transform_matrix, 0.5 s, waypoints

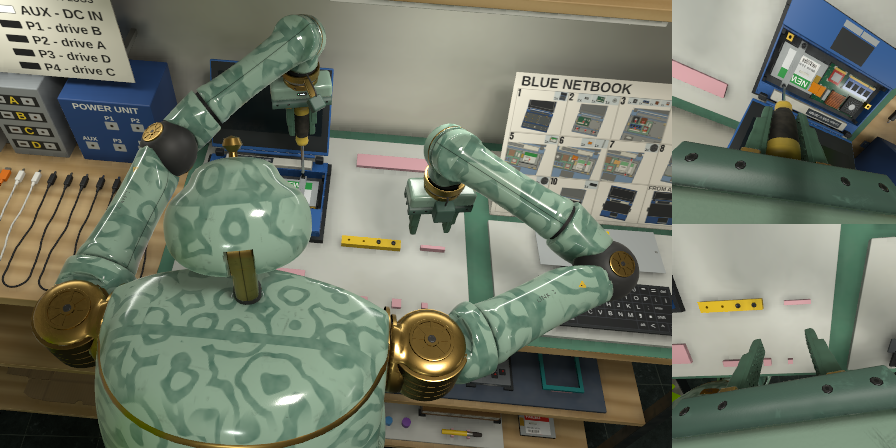R 418 -269 971, 6 2 -100, 17 -98 -1, 52. L 605 -10 1011, 0 0 -100, -22 97 0, 29. Base. Camera -246 -124 1842, 60 3 -80, 8 -100 3
right matrix: 0.983 0.173 0.057 0.418 0.172 -0.985 0.017 -0.269 0.059 -0.007 -0.998 0.971; gripper: 0.052
left matrix: -0.974 -0.224 -0.002 0.605 -0.224 0.974 -0.003 -0.010 0.002 -0.003 -1.000 1.011; gripper: 0.029
base: 0.000 0.000 0.000

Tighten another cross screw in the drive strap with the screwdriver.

right matrix: 0.983 0.173 0.057 0.419 0.172 -0.985 0.017 -0.268 0.059 -0.007 -0.998 0.971
left matrix: -0.975 0.220 0.003 0.607 0.220 0.975 -0.001 -0.009 -0.003 -0.001 -1.000 1.007; gripper: 0.000
